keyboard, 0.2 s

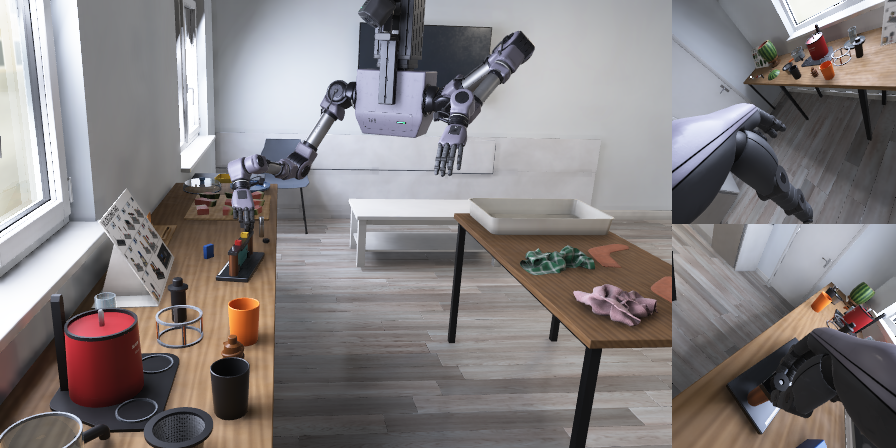R -302 623 2065, 0 100 1, 27 1 -96, 19, tips 15 30 124, 22 65 125, 5 63 125, -11 40 64, -27 38 58. L 350 337 1810, 0 100 0, 41 0 91, 96, tips 15 12 123, 26 -105 124, 5 -106 125, -16 -106 122, -40 -102 103. Base. Camera 743, 1 28 96, 100 -3 0

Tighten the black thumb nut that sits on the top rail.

R> r1 e25 x15 thumb 0 1 0 ring 0 1 -2
